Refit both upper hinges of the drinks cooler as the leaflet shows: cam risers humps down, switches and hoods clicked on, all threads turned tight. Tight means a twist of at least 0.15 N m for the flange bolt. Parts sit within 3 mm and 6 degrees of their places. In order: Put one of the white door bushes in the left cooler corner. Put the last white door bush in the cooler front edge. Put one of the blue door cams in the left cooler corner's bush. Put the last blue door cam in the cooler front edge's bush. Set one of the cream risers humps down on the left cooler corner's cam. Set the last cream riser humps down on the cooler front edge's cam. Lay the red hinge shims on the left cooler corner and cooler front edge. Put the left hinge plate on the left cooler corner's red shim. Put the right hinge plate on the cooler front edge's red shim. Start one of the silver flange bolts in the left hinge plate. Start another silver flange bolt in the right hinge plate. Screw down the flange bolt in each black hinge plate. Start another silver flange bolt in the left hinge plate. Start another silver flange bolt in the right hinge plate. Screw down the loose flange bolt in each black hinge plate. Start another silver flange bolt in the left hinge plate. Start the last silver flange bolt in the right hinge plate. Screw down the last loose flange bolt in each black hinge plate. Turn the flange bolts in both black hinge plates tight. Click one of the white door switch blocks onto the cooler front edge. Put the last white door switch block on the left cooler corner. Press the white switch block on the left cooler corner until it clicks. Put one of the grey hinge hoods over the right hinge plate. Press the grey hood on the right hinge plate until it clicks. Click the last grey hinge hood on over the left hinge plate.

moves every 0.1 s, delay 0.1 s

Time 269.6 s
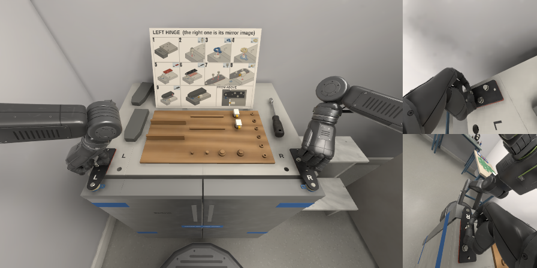C548 R587613315496600492466492406002t518534607i518556609m507545563r490543556l478542551e625554275 L419616315499600497599502517002t518466607i519444608m507455563r490457556l478458551e385539281 E500543

R500504499
R500505499
R500505499
R500505499
hold
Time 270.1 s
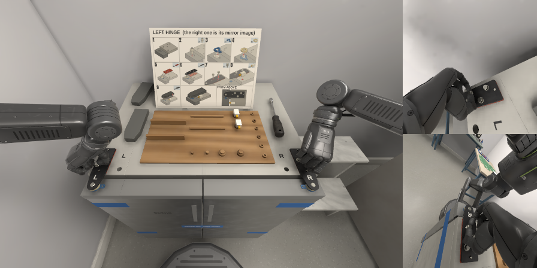C548 R587615315494600494466493406002t518534607i518556609m507545563r490543556l478542551e625555275 L419616315499600497599502517002t518466607i519444608m507455563r490457556l478458551e385539281 E500543

hold
R500499500501523500500 L500500500500523500500
R500499500501546500500 L499500500500546499500
R501499500500559500500e524499458 L499500500500558499500
R501500500500560500500 L500500501500560499500e467513453
